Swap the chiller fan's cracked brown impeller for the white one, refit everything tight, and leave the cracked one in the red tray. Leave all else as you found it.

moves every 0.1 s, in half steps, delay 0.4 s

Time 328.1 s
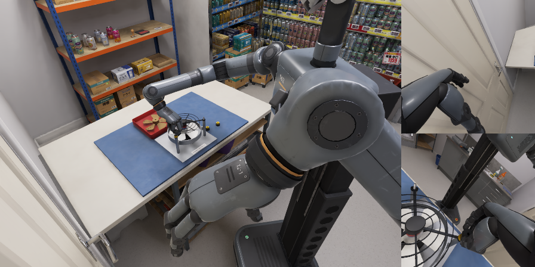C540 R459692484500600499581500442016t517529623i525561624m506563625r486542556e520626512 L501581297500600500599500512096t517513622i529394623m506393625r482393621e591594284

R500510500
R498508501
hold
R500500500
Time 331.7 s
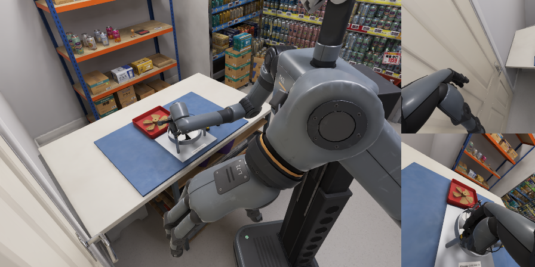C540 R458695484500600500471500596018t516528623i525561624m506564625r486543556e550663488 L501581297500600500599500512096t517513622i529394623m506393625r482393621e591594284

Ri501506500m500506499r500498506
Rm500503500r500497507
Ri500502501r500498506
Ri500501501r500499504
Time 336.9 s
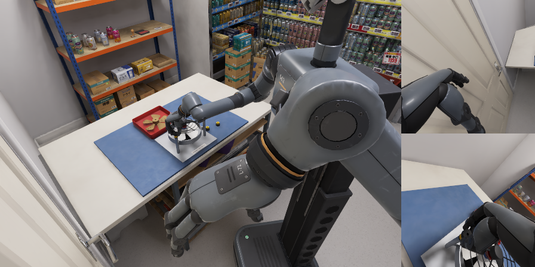C540 R458695484500600499415500553016t516528624i525560625m506561624r487542557e564656509 L502581296500600500599500512096t517513622i529394623m506393625r482393621e591594284

Rt501500500i500501500m500500499r500499500
R500498500502506499500t500499500m500501500r500499500
Rt500499500i500502500m500502500
Rt500499500i500502500m500502500
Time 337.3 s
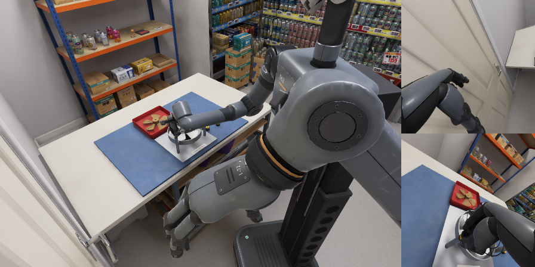C540 R459695484499600499466500594017t516528624i525560625m506561624r486542557e553663491 L501582296500600500599500512096t517513622i529394623m506393625r482393621e591594284

Rt500498500i500503500m500503500
Rt501496499i501508499m500506500r500499504
Ri501507500r500499505
Rt501500500m500504501r500499505
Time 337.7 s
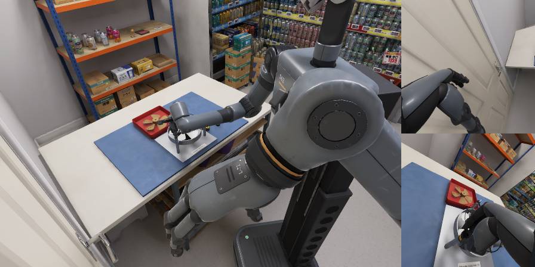C540 R459695485500600500471500596021t516525624i525562625m506563624r487541557e550663488 L501581297500600500599500512096t517513622i529394623m506393625r482393621e591594284

Rr500500506
hold
hold
R500502500500474500500r500500502
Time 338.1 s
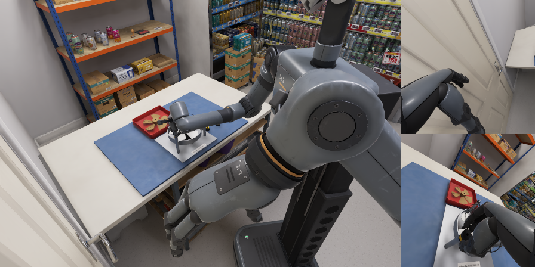C540 R459695484500600500471500596031t517521623i526570625m506569624r487540561e550663488 L501581297500600500599500512096t517513622i529394623m506393625r482393621e591594284

R500502500500444500500
R501500502500418500500e549480580
R502500499498400501500
R502500499497390500500
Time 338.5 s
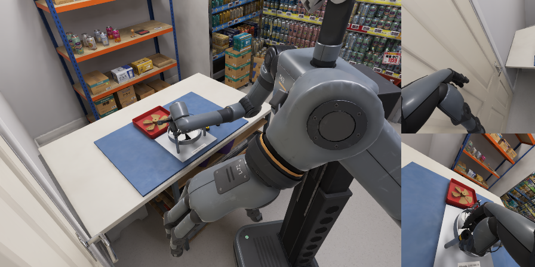C540 R459695484500600500469500595031t517523624i526570625m506570625r487540566e550663488 L501581297500600500599500512096t517513622i529394623m506393625r482393621e591594284

R500498497497388500500e537438597
R500498497498388501500
R500498497498390501500
R500500497498394501500
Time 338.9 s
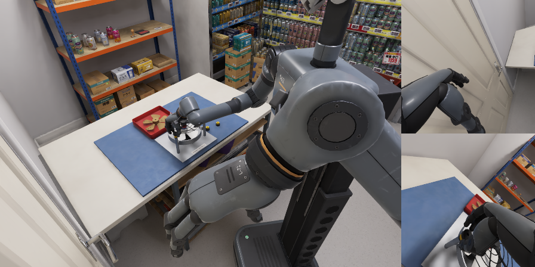C540 R458695484500600500418500557031t517523624i526570625m506570625r487540567e560659503 L501581297500600500599500512096t517513622i529394623m506393625r482393621e591594284

R502498499497402500500
R501500502497404500500
R500498503497408500500
R500498503497406500500
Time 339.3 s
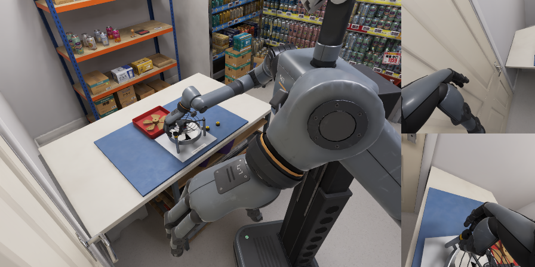C540 R458694484500600501402501478031t517523624i526570625m506570625r487540567e564644522 L501581297500600500599500512096t517513622i529394623m506393625r482393621e591594284

R500496503497396500500
R500496500497390500500
R502496499497388500500
R500498500499386498500
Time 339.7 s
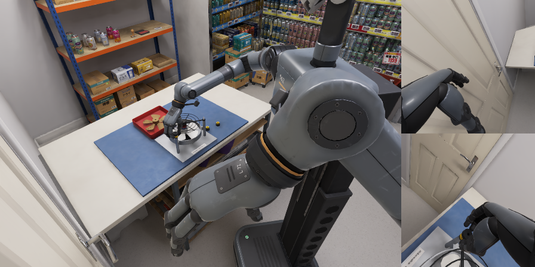C540 R458695483500600501440501420031t517523624i526570625m506570625r487540567e554627531 L501581297499600500599500512096t517513622i529394623m506393625r482393621e591594284

R501498502500388500500
R500496500500396500500t500505500i500495500m500495500
R500496500502414499500t500506500m500494500
R501498502502440499500i499494500m500494500
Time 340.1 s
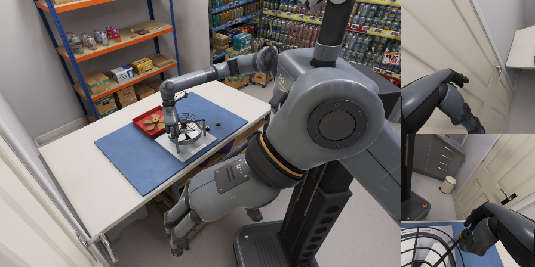C540 R459695483499600500517500402031t517523624i526570625m506570625r487540567e538628524 L501581297500600500599500512096t517513622i529394623m506393625r482393621e591594284

R501500502502470499500t500500499i499494500m500494500
Rt500499500i499494500m500494500
Ri500499500m500497500
R500500500500510500500t501508499i500497499m500498499r500500499
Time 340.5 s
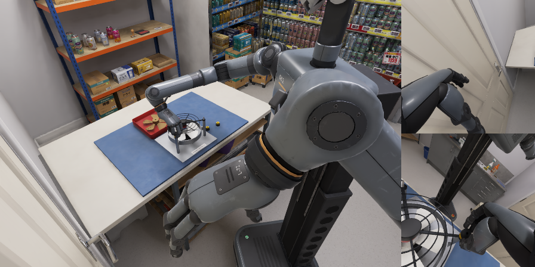C540 R459695483499600499577500436023t517526624i525566625m506565625r487540567e522628512 L501582296500600500599500512096t517513622i529394623m506393625r482393621e591594284

R500500500500534500500t501516496i500494498m500496497r500500497
R500500500500562500500t501517496i499493498m500495497
R500500500500586500500t502514497r500500497e553500549
R502500499500604500500t502514497i499492498m500494498r500500497
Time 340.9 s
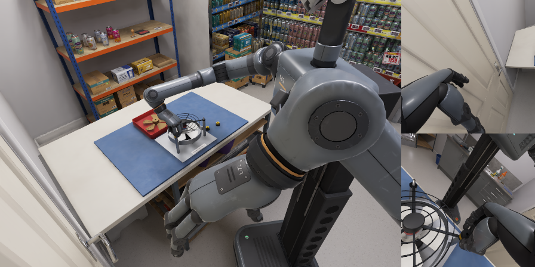C540 R459695483500600500581500442020t517525624i525563625m506561626r487540567e520628510 L502581296500600500599500512096t517513622i529394623m506393625r482393621e591594284

R502500499500610500500t502515496i499491497m500493497r500500497
R500500497499612498500t503518495i499490497m500492497r500500497
R499500498500612500500t504520494m500491496r500500497
R499502498500608500500
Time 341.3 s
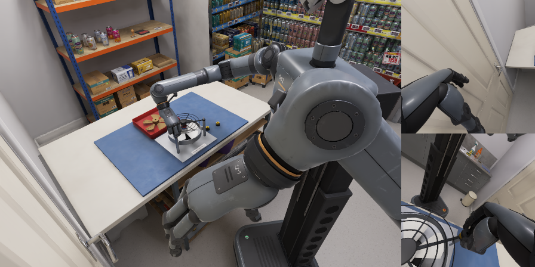C540 R458695483500600500541500409017t516528624i525563625m506561624r487540563e528629517 L501581297500600500599500512096t517513622i529394623m506393625r482393621e591594284

R500502497500600500500r500501497e574512520
R500500497500594500500t503519494i499490496m500492497e568536502
R499500496501594502500
R497500497501594502500r500501499e552574465
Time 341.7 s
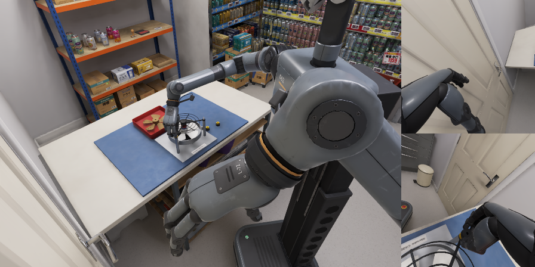C540 R458695484501600501460501408016t516528624i525562625m506560624r487540559e546627528 L501581297500600500599500512096t517513622i529394623m506393625r482393621e591594284

R497498497501600502500
R497498497501606502500
R496498498503612503500
R496498498503614500500
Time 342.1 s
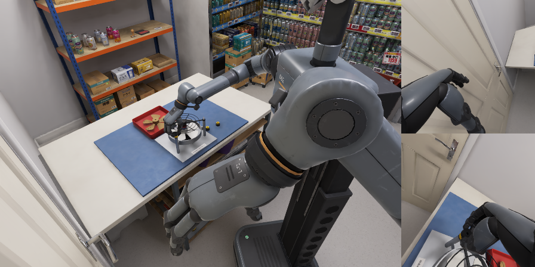C540 R458695484501600500414501449016t516528624i525562624m506560624r487541557e560632529 L501581297500600500599500512096t517513622i529394623m506393625r482393621e591594284

R497498500503614500500
R497498500503612500500
R497498500503598500500e441528414
R497498500502578499500i499491498m500494497r500501500
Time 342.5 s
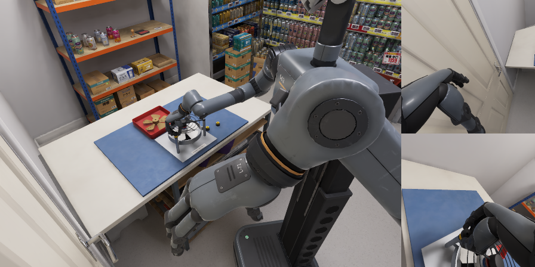C540 R458695485500600499406501535017t516528624i525562624m506560624r487542557e565652514 L502581297500600500599500512096t517513622i529394623m506393625r482393621e591594284

R497498500502550499500t502509498i500496499m500497499
R496498498503522497500t501500500i500500499m500499500r500499500
Rt500499500i500501500m500501500r500499500
Rt501499500i500502500m500501500
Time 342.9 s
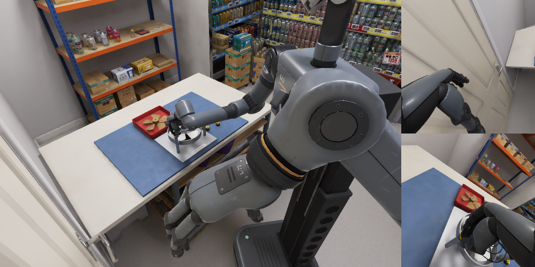C540 R459695485499600499456501590017t516527624i525561624m506560624r486542557e555662495 L502581296500600500599500512096t517513622i529394623m506393625r482393621e591594284

R499498498t501499500i500503500m500502500
Rt501498500i500504500m500503500
Rt501496499i501506500m500510499r500499504
Rm500508499r500498506
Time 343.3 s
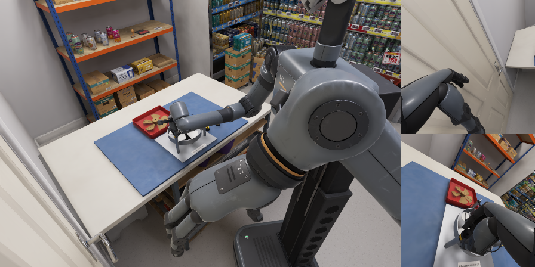C540 R459695485500600499471501596020t515525624i525563624m506561625r487542557e550663489 L502581297500600500599500512096t517513622i529394623m506393625r482393621e591594284

Rt501500500m500505500r500498506
Rr500500506
Ri500501500r500500504
Rt500501500
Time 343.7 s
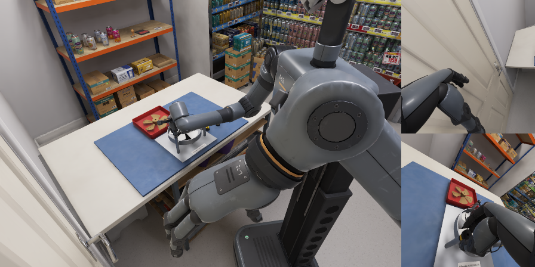C540 R459695484500600500471500596029t516522623i525568624m506568624r487541559e550663488 L501581296500600500599500512096t517513622i529394623m506393625r482393621e591594284

Rr500500501
Rr500500501
hold
R500500500498484501500
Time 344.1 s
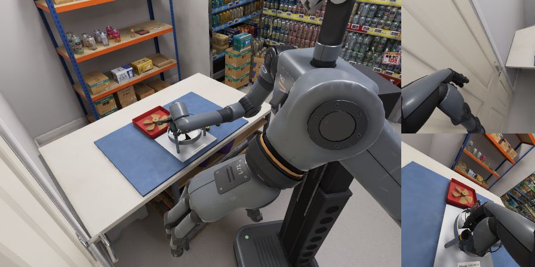C540 R459695484501600500471500596031t517523624i526570624m506571625r487540566e550663488 L501581297500600500599500512096t517513622i529394623m506393625r482393621e591594284

R502500499498458501500
R503502500500430500500
R501502502500406500500e554470589
R500500500498392501500
R502498499498388501500
R500498497498388501500e526430594
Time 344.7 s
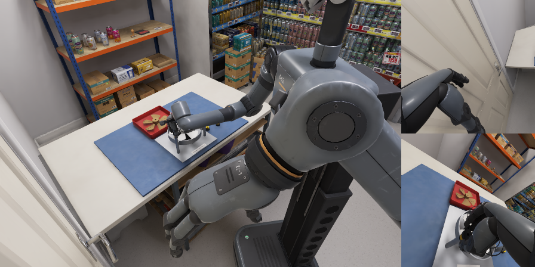C540 R458695484500600499458501591031t517523623i526570624m506571625r487540567e553663492 L501582296500600500599500512096t517513622i529394623m506393625r482393621e591594284

R499498496498388501500
R500498497497392500500
R502498499497400500500
R500498500497404500500
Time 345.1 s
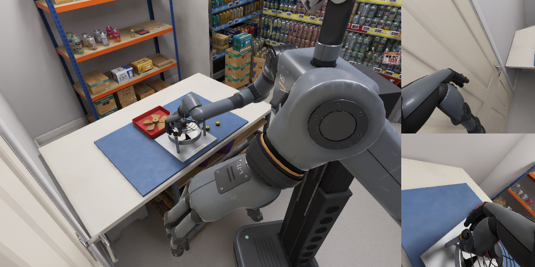C540 R458695484501600500407501537031t517523623i526570624m506571625r487540567e564654510 L502581297500600500599500512096t517513622i529394623m506393625r482393621e591594284

R500498503497406500500
R498498504497408500500e441470499
R500498503497402500500
R500496500497392500500
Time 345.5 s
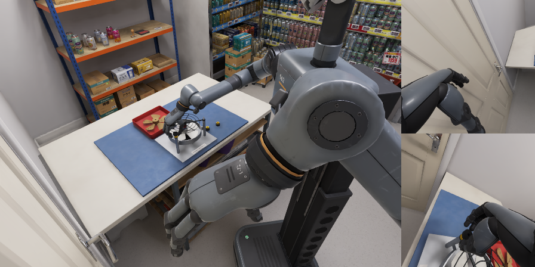C540 R458695483501600501409501459031t517523623i526570624m506571625r487540567e561635528 L501581297500600500599500512096t517513622i529394623m506393625r482393621e591594284

R500496500497386500500
R500496500497386500500
R500496500499388498500
R500498500500390500500t500502500i500499500m500498500
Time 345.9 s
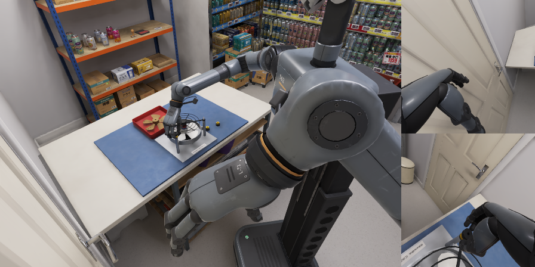C540 R458695484500600501458501409031t517523623i526570624m506571625r487540567e549627529 L501581297500600500599500512096t517513622i529394623m506393625r482393621e591594284

R500498500500406500500t500505500i500496500m500495500
R501496502502430499500m500495500
R501496502502458499500t500504500i500496500m500495500
Rt500499500i500496500m500495500
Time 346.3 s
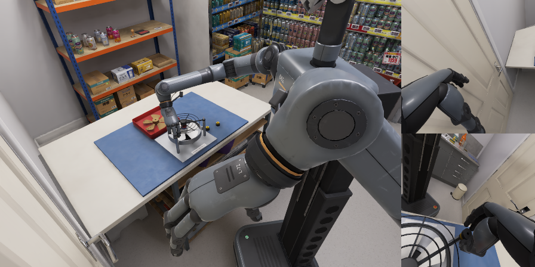C540 R459695483499600500539500408031t517523623i526570624m506571625r487540567e531629519 L501581297500600500599500512096t517513622i529394623m506393625r482393621e591594284

Ri500496500m500495500
R502500499502504499500i500496500m500495500
R500500497502524499500i500496500m500500499
R499500498500548500500i500496500m500501499e527498527
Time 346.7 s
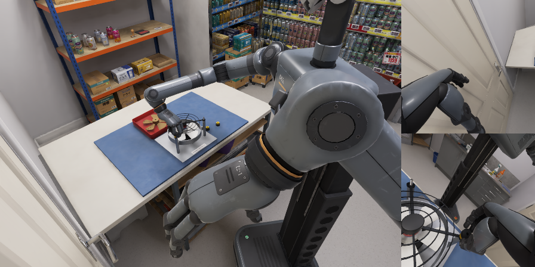C540 R459695483500600499581500441023t517526624i525566624m506565625r487540567e521628511 L501582296500600500599500512096t517513622i529394623m506393625r482393621e591594284

R500500500500576500500t500502500i500499500m500499500
R501500502500598500500t500508499i500498499m500496499r500500499
R500500500500610500500t501514497i500495498m500492498r500500497
R499500498500612500500t502519495i499491497m500490496
